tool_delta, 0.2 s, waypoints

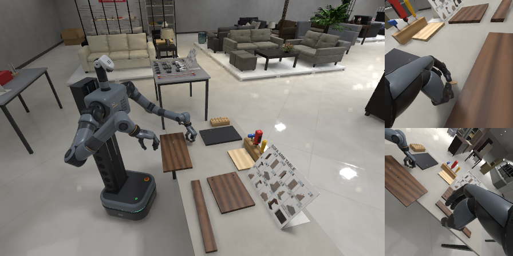R -251 694 857, 1 100 1, 92 -1 38, 32, tips 17 23 123, 26 72 124, 6 72 124, -15 70 121. L -37 1046 1351, -24 94 -24, -89 -11 45, 0, tips 17 -36 107, 25 -53 109, 6 -44 68, -13 -41 61. Base. Camera 1799, -1 56 83, 100 1 0

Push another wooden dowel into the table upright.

R500500500500500500495t500503500i500496500m500496500r500496500 L508501486500500500501t500498499i500503499m500500500r500500499 B499500500
